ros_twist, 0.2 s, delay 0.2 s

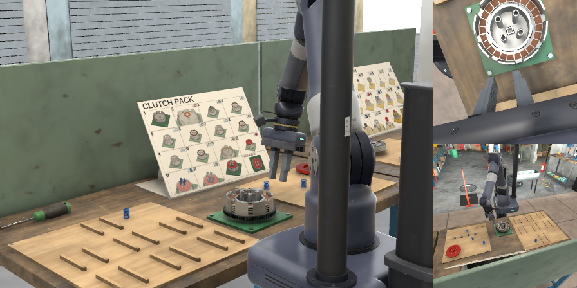R 399 -140 964, -3 24 -97, 99 12 0, 27. Base. Camera -747 916 1422, 78 -58 -23, -60 -80 -2

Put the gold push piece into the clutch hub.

twist: {linear: {x: -0.052, y: -0.229, z: -0.006}, angular: {x: 0.62, y: 0.09, z: -0.01}}
gripper: {position: 0.027}
cmd_vel: {linear: {x: 0.000, y: 0.000}, angular: {z: 0.00}}
